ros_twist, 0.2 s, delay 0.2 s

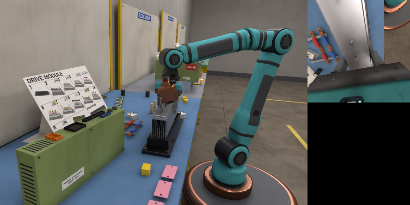R 397 188 122, 0 2 -100, -100 7 0, 60. Camera 297 1130 433, 16 -95 -28, -98 -18 4

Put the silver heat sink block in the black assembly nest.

twist: {linear: {x: 0.002, y: -0.003, z: -0.021}, angular: {x: 0.12, y: -0.01, z: 0.00}}
gripper: {position: 0.050}
